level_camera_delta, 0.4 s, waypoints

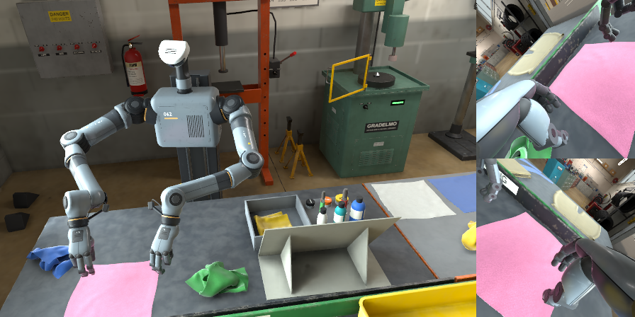R -530 878 831, 0 100 0, 19 0 -98, 46, tips 17 15 123, 26 78 124, 6 78 124, -13 41 67. L -285 880 837, 0 100 0, 26 0 97, 46, tips 16 -15 123, 26 -78 124, 6 -78 124, -13 -40 67. Base. Camera 1782, -2 50 87, 100 4 0

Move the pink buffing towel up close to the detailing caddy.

R462531441500514501500t500500500i500499500m500500500r500500500 L449529457500462500501t500500500i500500500m500499500r500500500
